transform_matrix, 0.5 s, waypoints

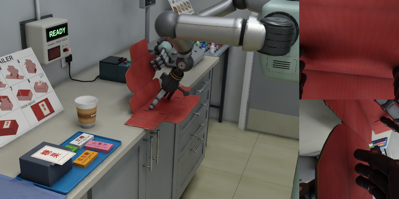R 660 -120 1048, 20 83 -52, -94 31 14, 12, tips 0 -14 140, 23 16 144, 0 16 144, -23 16 144. L 569 -15 923, 51 -7 -85, 2 100 -7, 126, tips 0 76 145, 23 -74 147, 0 -74 147, -23 -74 147. Base. Camera -88 1514 1598, 39 -84 -37, -90 -43 2
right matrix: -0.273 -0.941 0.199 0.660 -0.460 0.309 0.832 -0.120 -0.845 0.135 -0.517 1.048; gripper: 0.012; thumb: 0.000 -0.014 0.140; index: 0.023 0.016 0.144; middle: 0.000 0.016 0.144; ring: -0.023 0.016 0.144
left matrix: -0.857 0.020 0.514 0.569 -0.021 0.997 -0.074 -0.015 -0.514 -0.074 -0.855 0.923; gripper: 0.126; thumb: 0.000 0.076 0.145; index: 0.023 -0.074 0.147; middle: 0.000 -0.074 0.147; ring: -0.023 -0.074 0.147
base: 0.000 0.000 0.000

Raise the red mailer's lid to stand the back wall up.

right matrix: 0.224 -0.964 0.143 0.575 -0.547 -0.003 0.837 -0.129 -0.807 -0.266 -0.528 1.047; gripper: 0.041; thumb: 0.000 -0.035 0.146; index: 0.023 0.025 0.147; middle: 0.000 0.025 0.147; ring: -0.023 0.025 0.147
left matrix: -0.857 0.019 0.514 0.567 -0.009 0.999 -0.052 -0.014 -0.515 -0.050 -0.856 0.917; thumb: 0.000 0.074 0.146; index: 0.023 -0.072 0.148
